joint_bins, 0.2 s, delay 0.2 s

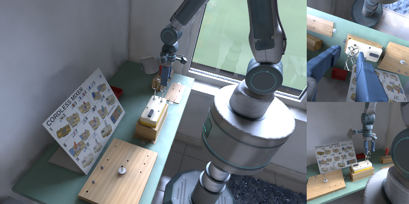R joints 13 21 132 0 28 -5, 407 -86 1047, -1 0 -100, 12 99 0, 46. Torso joints 319. Base. Camera 351 767 1661, 8 -75 -66, -97 -20 10

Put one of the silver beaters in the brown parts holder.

127 135 128 128 121 129 130 128 128 128 128
